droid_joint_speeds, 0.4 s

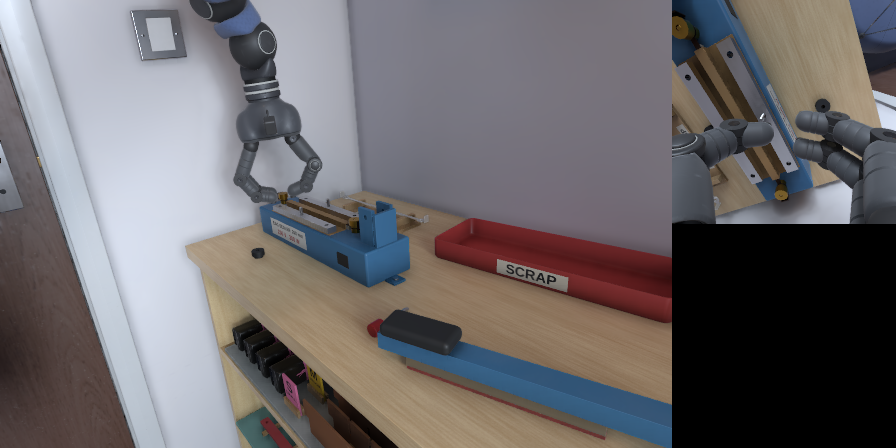R joints 132 5 -119 107 -57 31 42, 661 115 111, 4 -3 -100, -85 52 -5, 19, tips 0 -22 158, 15 20 160, -15 20 160. Torso joints 457. Camera 263 -570 339, 56 75 -35, 77 -62 -10

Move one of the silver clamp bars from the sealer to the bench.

[0.06, 0.01, -0.18, 0.02, 0.22, -0.08, -1.02, 0.88, 0.000, 0.000, 0.000, 0.000, 0.000, 0.000, 0.000, 0.000, 0.000, 0.000]
